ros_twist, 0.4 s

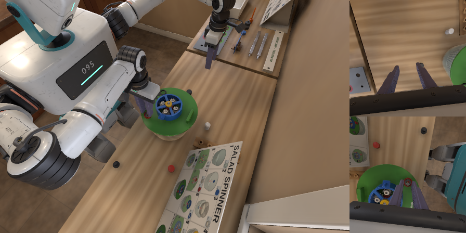R 308 42 168, 0 0 -100, -100 -2 0, 24. L 422 400 187, 0 0 -100, 5 -100 0, 54. Base. Camera 594 -219 745, -26 44 -86, 87 49 -1

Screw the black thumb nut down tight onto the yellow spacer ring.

right_twist: {linear: {x: 0.053, y: -0.140, z: 0.056}, angular: {x: 0.00, y: 0.00, z: 0.69}}
right_gripper: {position: 0.052}
left_twist: {linear: {x: -0.085, y: -0.104, z: -0.170}, angular: {x: 0.00, y: 0.00, z: 0.00}}
left_gripper: {position: 0.054}
cmd_vel: {linear: {x: 0.000, y: 0.000}, angular: {z: 0.000}}
